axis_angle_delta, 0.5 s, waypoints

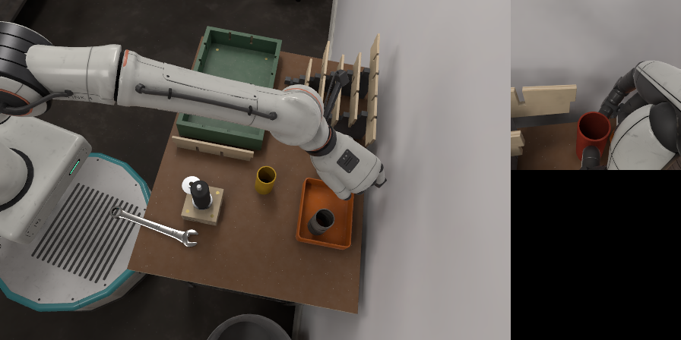R 842 328 60, 9 38 -92, 95 -31 -4, 22, tips 24 37 155, 24 95 156, 9 64 89, -15 61 79, -31 60 72. Camera 701 -68 772, -8 39 -92, 93 36 7

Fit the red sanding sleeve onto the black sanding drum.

position: -3.5 -3.2 8.1; rotation: 0.23 -0.32 -0.92 12.1; gripper: 0.6; thumb: 0.0 0.6 -0.1; index: 0.1 -0.5 -0.2; middle: 0.0 0.0 0.0; ring: 0.0 0.1 0.0; little: 0.1 0.0 0.0
